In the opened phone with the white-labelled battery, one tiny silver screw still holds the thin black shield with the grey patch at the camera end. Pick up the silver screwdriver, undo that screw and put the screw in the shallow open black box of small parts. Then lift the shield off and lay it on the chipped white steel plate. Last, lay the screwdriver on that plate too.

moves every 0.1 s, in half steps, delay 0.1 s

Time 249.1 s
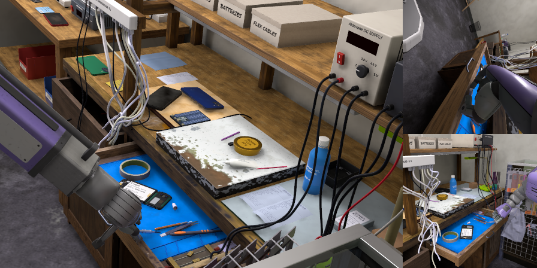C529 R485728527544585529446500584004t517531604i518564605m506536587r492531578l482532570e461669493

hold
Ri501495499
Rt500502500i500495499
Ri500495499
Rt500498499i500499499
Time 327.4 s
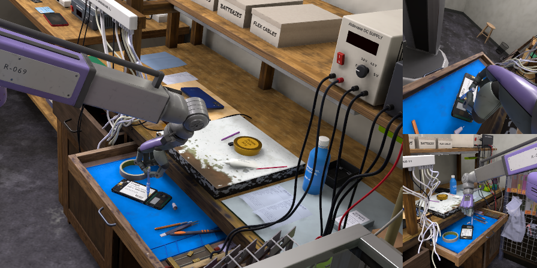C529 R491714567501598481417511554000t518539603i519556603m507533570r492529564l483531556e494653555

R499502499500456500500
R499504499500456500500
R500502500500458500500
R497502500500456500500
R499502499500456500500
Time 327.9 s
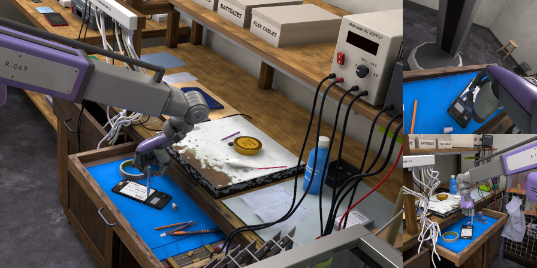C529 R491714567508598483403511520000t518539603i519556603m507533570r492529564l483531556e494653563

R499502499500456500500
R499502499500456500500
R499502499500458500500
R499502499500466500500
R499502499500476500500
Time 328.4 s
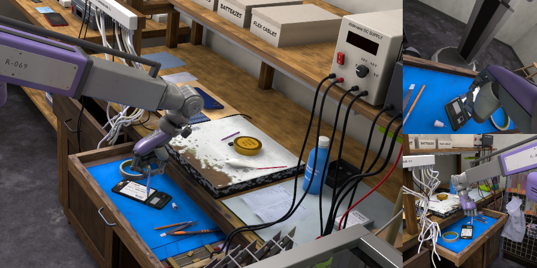C529 R491714567513598487402511483000t518539603i519556603m507533570r492529564l483531556e490653570

R499502499500486500500
hold
hold
R499494499
R499488499500504500500
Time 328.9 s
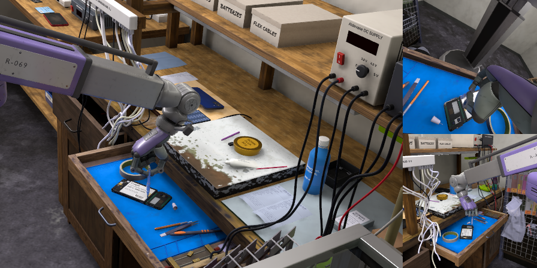C529 R491714567514598488405511472000t518539603i519556603m507533570r492529564l483531556e489653572

R499488499500520500500
R500492500500542500500
R503496500500572500500
R503498500501592499500
R503498500501602499500
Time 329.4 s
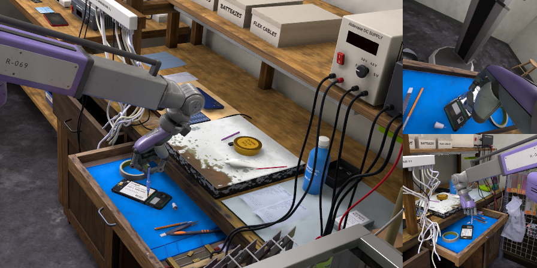C529 R491712567511598484401511499000t518539603i519556604m507533570r492529564l483531556e492652567

R501498499500606500500
R503498497501608501500
R501498496503608500500
R501498496501608499500
R500498494501606499500
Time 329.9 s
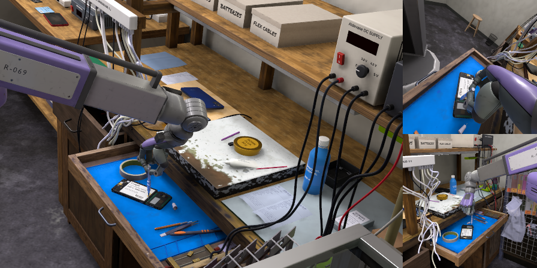C529 R491712567494598482438511578000t518539603i519556604m507533570r492529564l483531556e492651548

R500498494501606499500
R500498494501608499500
R500498494500608500500
R499498493499606499500
R497498494500606497500
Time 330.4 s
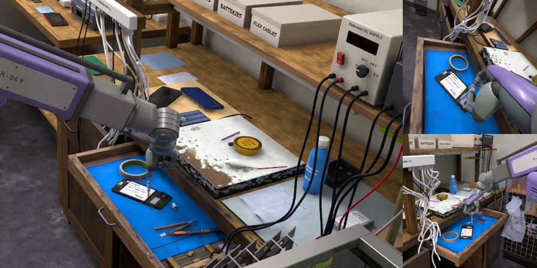C529 R491712567481598493525511596000t518539603i519556604m507533570r492529564l483531556e475650535

R496498496500604497500
R496496496500580497500
R497498497500552497500
R499502499500532497500
R499506499500520497500
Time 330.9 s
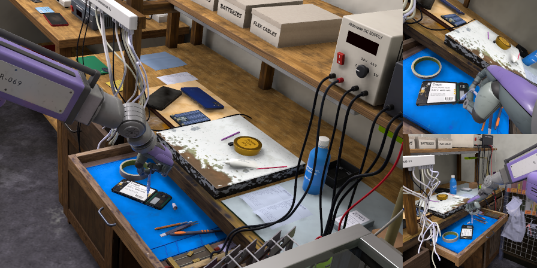C529 R491712566482598507584511553000t518539603i519556604m507533570r492529564l483531556e457649537

R499504499499510499500i504484489
hold
hold
hold
R499500499503500500500
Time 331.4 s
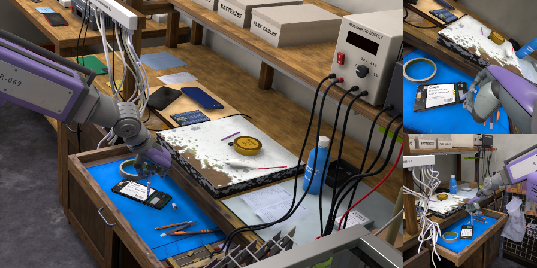C529 R491713566484598509589511544000t518539603i519556604m507533570r492529564l483531556e455649538

R499500499504502499500
hold
hold
R499500499
R497500497500502500500
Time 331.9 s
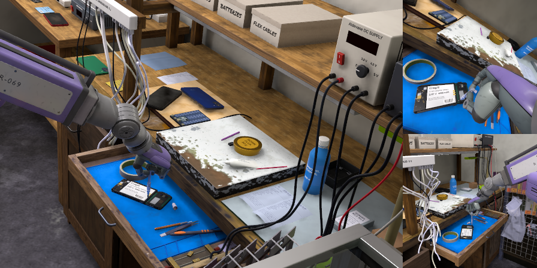C529 R491713567484598511589509544000t518539603i519556604m507533570r492529564l483531556e455650537

R497502497
R500504497
R501504499501494499500
R501502499501486499500
R499500499500474500500
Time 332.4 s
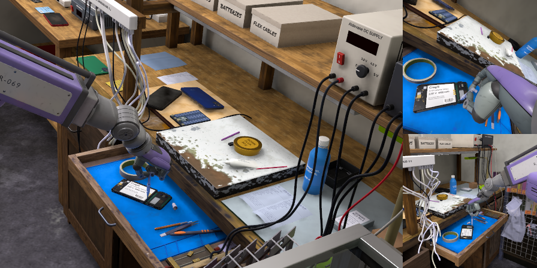C529 R491714566485598511589509545000t518539603i519556604m507533570r492529564l483531556e455651537

R500500500500464500500
R500500500501458501500
R501500499501456501500
R501500499500456500500
R500500500500456500500
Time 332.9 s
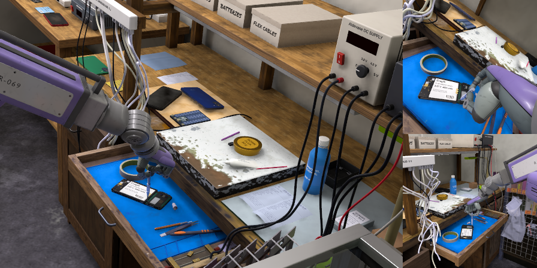C529 R491714566482598505570509571000t518539603i519556604m507533570r492529564l483531556e461651534

R500500500500456500500
R500500500501454501500
R501500499501456501500
R500502497500456500500
R500500500500456500500
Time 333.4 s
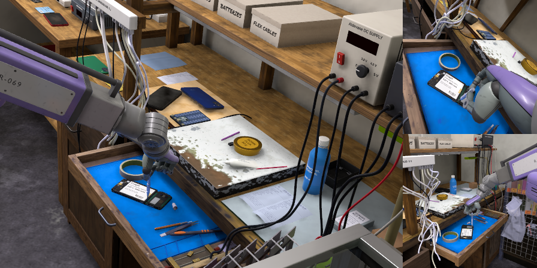C529 R491714566481598498538509592000t518539603i519556604m507533570r492529564l483531556e471652533

R499500501500456500500
R501500501500456500500
R500500500500456500500
R500500500501456501500
R499500501500456503500
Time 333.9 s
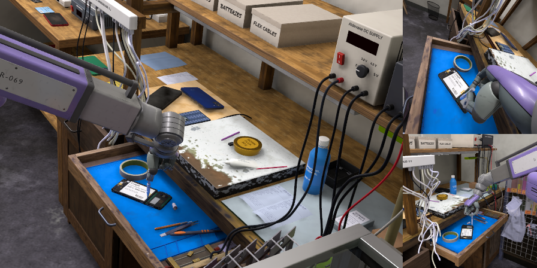C529 R491714566484598491501509600000t518539603i519556604m507533570r492529564l483531556e480653536

R499500501499456501500
R500500500500458500500
R500500500500464500500
R499500499500474500500
hold
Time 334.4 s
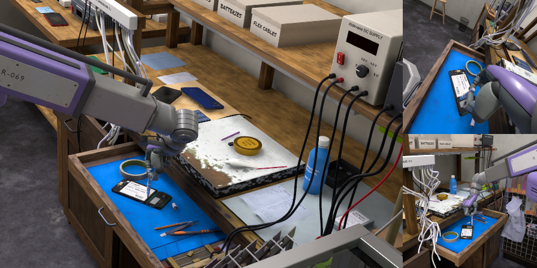C529 R491714567488598486467509594000t518539603i519556604m507533570r492529564l483531556e488653541

hold
hold
R500494500500500500500
R500490500
R497492500
R496494501500498500500
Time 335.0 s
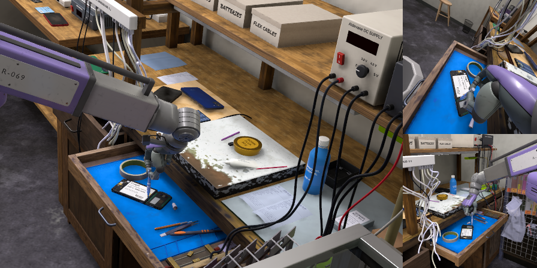C529 R491714567488598485464509593000t518539603i519556604m507533570r492529564l483531556e489653542

hold
hold
hold
R499504499
R499508499
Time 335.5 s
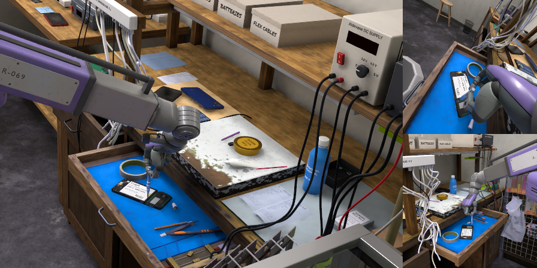C529 R491713567488598485463509592000t518539603i519556604m507533570r492529564l483531556e489652543

R500506500500494500500
R500504500500486500500t503518486i504484488
R499504499500474500500
R499502499500464500500
R499502499500458500500
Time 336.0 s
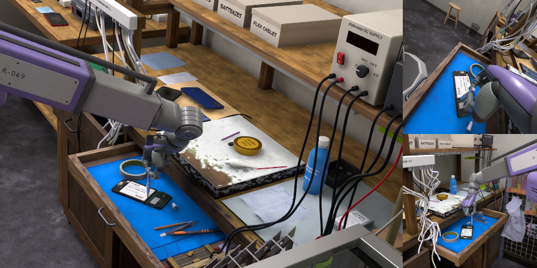C529 R491714567490598484451510587000t518539603i519556603m507533570r492529564l483531556e490653544

R499502499500456500500
R499502499500456500500
R499502499501456501500
R499502499500456500500
R499502499500456500500
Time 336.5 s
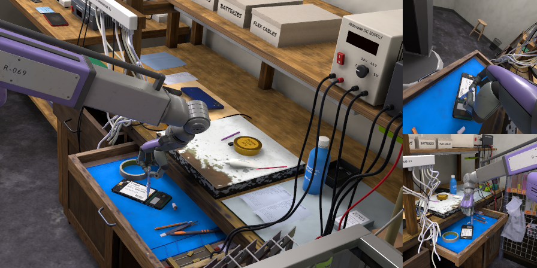C529 R491714567497598482423509563000t518539603i519556603m507533570r492529564l483531556e495653552

R499502499500454500500
R499502499500454500500
R499502499500456500500
R499502499500456500500
R497502497499456501500
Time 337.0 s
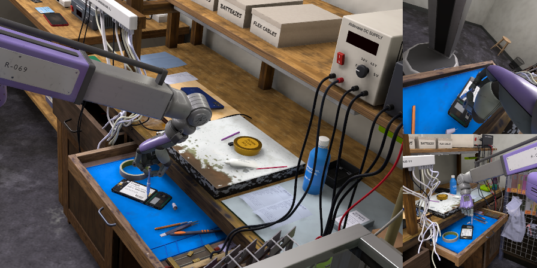C529 R491714567504598482405509529000t518539603i519556603m507533570r492529564l483531556e495654561

R496502499499456501500
R499502499500456500500
R499502499500456500500
R499502499500456500500
R499502499500458500500
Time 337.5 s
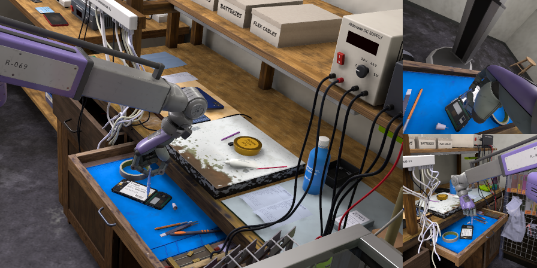C529 R491714567510598484401509492000t518539603i519556603m507533570r492529564l483531556e493654569

R499502499500466500500
R497502497500474500500
hold
hold
hold
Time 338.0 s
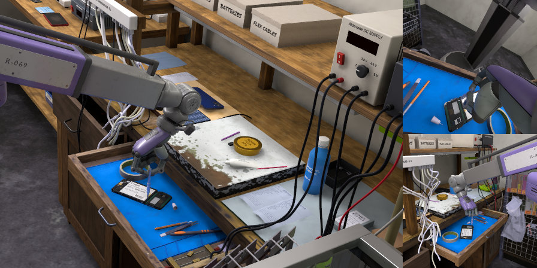C529 R491714567513598487405509470000t518539603i519556603m507533570r492529564l483531556e489654573

R499494499
R496486499500502500500
R496486499500520500500
R500490500500544500500
R503496500500572500500
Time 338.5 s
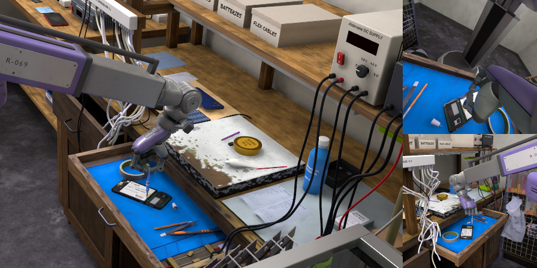C529 R490712567512598486403509479000t518539603i519556603m507533570r492529564l483531556e489652573

R503498500500592500500
R501498499500604500500
R503498497501608499500
R503498497501608499500
R503498497501608499500
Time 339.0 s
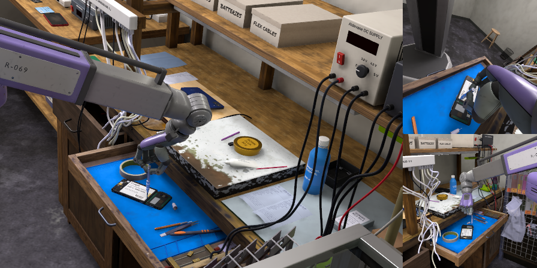C529 R491712567498598481418510557000t518539603i519556603m507533570r492529564l483531556e495652557

R501498496500608500500
R501498493501608499500
R500498494501608499500
R500498494501608499500
R499500493501608499500
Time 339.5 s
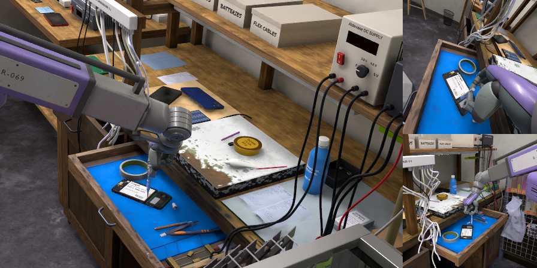C529 R491712567483598490498510600000t518539603i519556603m507533570r492529564l483531556e484651539

R497500494500608497500
R497498494500608497500
R496498496500604497500
R496496496500580497500
R497498497500554497500
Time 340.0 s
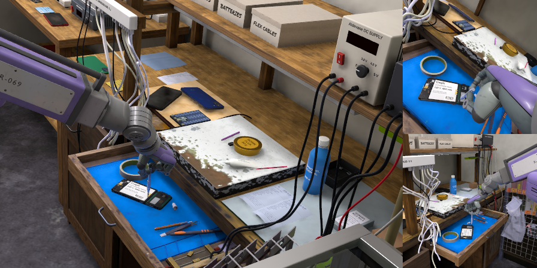C529 R491712567481598507577510562000t518539603i519556603m507533570r492529564l483531556e462649534

R499502499500532497500
R499506499499520499500
R499504499499510499500
hold
hold
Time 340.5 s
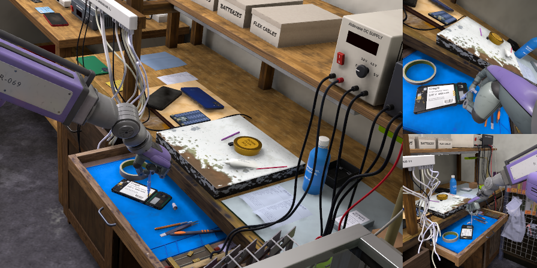C529 R491713567485598511590509543000t518539603i519556603m507533570r492529564l483531556e455650537

R500500497499498501500
R500502497496498501500
R500500497
hold
hold
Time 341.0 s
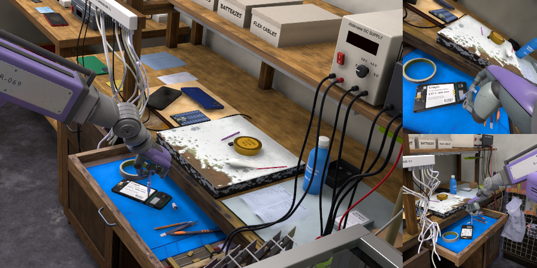C529 R491713566484598509589510544000t518539603i519556603m507533570r492529564l483531556e455650538

hold
R499500499
R497502500
R497504500
R499504499
R499502499501494501500i504485490
R500502500501486501500
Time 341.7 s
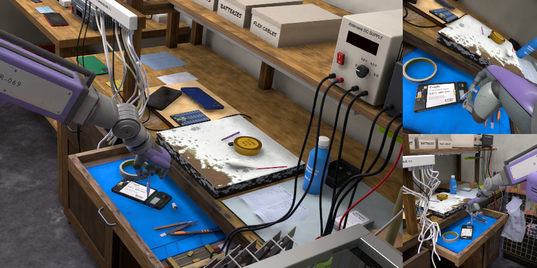C529 R490714567484598509589510544000t518539603i519556603m507533570r492529564l483531556e455650538

R500502500500474500500
R500502500500464500500
R501502499500458500500
R501502499500456500500
R500502500500454500500
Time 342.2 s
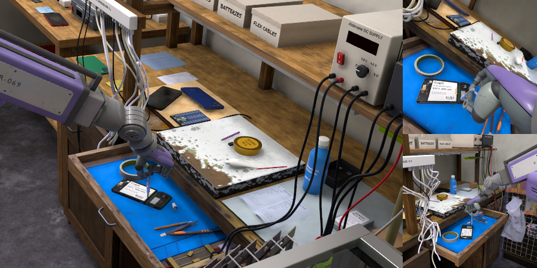C529 R491714567482598505577511563000t518539603i519556603m507533570r492529564l483531556e460650536

R500502500501456501500
R501502499501456501500
R499502499500456500500
R499502499500454500500
R500502500500456500500
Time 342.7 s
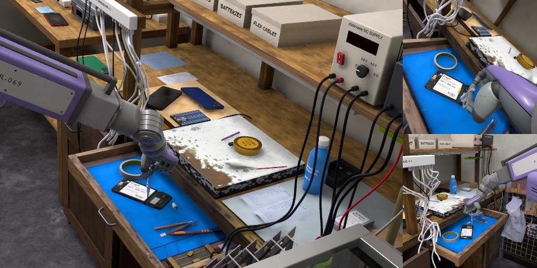C529 R491714567482598498547511587000t518539603i519556603m507533570r492529564l483531556e469651535

R500502500501456501500
R500502500501456501500
R500502500500454500500
R499502499500454500500
R499502499500456500500
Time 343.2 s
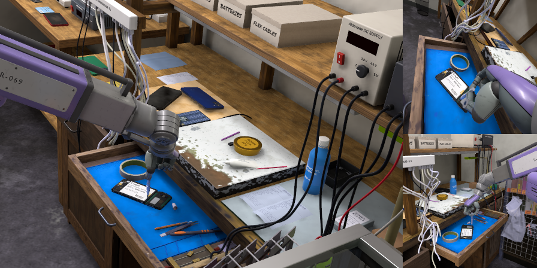C529 R491714567484598491511511599000t518539603i519556603m507533570r492529564l483531556e478652536

R500502500500456500500
R500502500500456500500
R500502500501456501500
R499502499501464501500
R499502499500474500500
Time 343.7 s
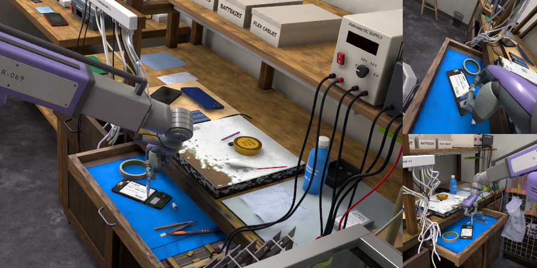C529 R491714567488598486474511596000t518539603i519556603m507533570r492529564l483531556e486652541

hold
hold
hold
R499502499499492501500
R501502499500486500500
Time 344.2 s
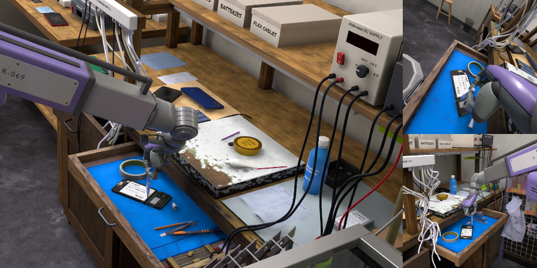C529 R491714567490598484463511592000t518539603i519556603m507533570r492529564l483531556e488653543

R501502499500474500500
R500502500500464500500
R500502500500458500500
R500502500500456500500
R499502499500456500500
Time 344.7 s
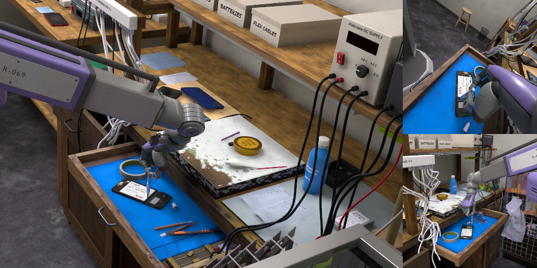C529 R491714567494598482439511579000t518539603i519556603m507533570r492529564l483531556e491653547

R499502499500456500500
R499502499500456500500
R499502499500456500500
R499502499500456500500
R499502499500456500500
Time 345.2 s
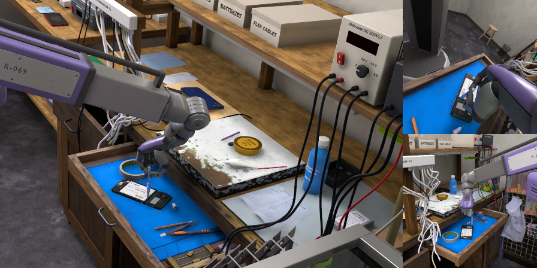C529 R491714567502598482414511550000t518539603i519556603m507533570r492529564l483531556e494653555

R499502501500456500500
R499502501500456500500
R499502499500456500500
R499502499500456500500
R499502499500464500500
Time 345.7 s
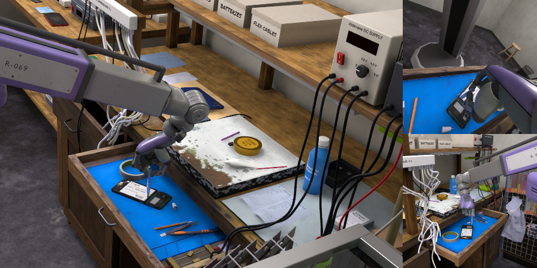C529 R491714567508598484402511515000t518539603i519556603m507533570r492529564l483531556e494653563

R499502499500474500500
hold
R500502497500494500500
hold
hold
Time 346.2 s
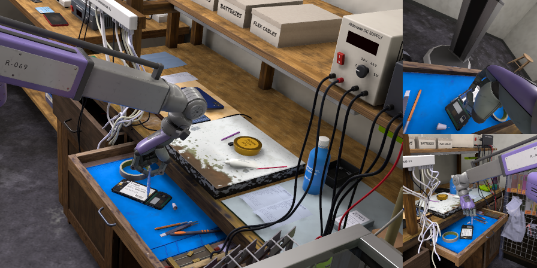C529 R491714567510598485401510500000t518539603i519556603m507533570r492529564l483531556e493653567

R500502500
R500502500500498500500
R500502500500492500500
R500504497500484500500
R500504497500478500500
R499502499500474500500
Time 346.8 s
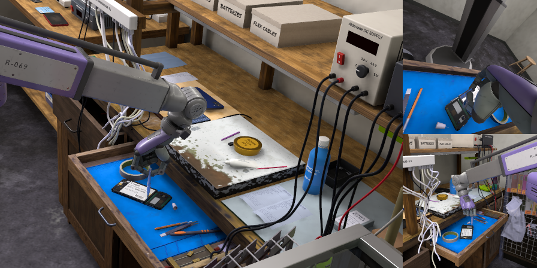C529 R491714567511598485401510494000t518539603i519556603m507533570r492529564l483531556e492653568

R500502500500472500500
R500504500500472500500
R499504499501474499500
R499502499501474499500
R499502499500476500500
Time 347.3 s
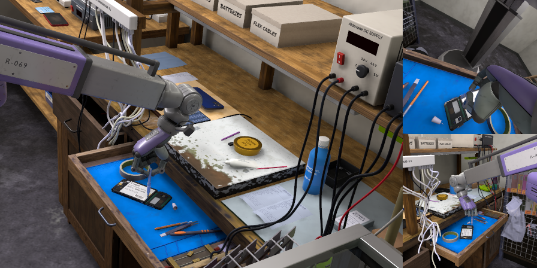C529 R491714567514598488404510472000t519539603i519556603m507533570r492529564l483531556e489653572

R499504499500482500500
hold
hold
hold
R499494499
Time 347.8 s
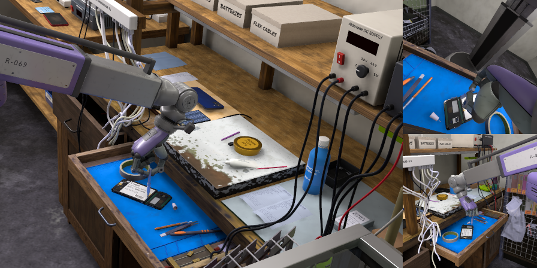C529 R491714567516598490409510461000t519539603i519556603m507533570r492529564l483531556e487653574

R496486499500504500500
R497486497500522500500
R499490499500544500500
R503496500500572500500
R503498500500596500500
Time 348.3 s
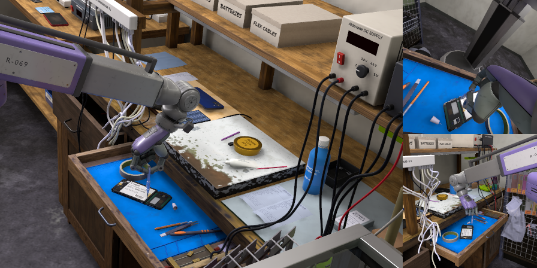C529 R490712567514598488404510475000t518539603i519556603m507533570r492529564l483531556e489652572

R504498499500608500500
R503498497500612500500
R503498497501610499500
R503498497501610499500
R501496496501610499500
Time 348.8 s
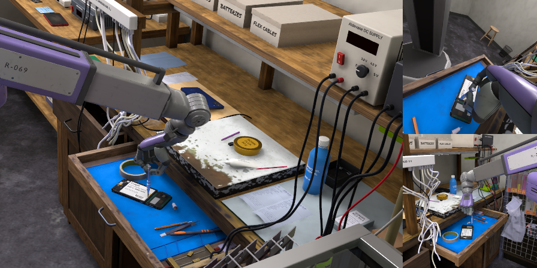C529 R491712567499598480421511560000t518539603i519556603m507533570r492529564l483531556e494651554

R501498496501612499500
R500498494501612499500
R500498494501610499500
R499498496501610499500
R497498494501612499500
